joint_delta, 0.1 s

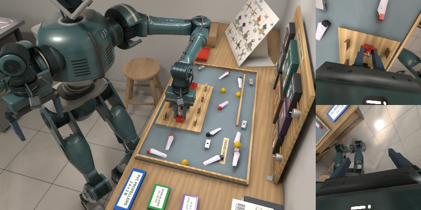R joints 133 78 -97 130 -60 110 -125, 280 -302 1059, 0 0 -100, 4 -100 0, 110. L joints 83 50 -94 119 82 -85 5, 386 182 832, 0 0 -100, -90 -43 0, 23. Torso joints 325. Base. Camera 910 -468 1589, -54 54 -65, 73 69 -3

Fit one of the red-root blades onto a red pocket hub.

L510501508503514489500500 B500500500
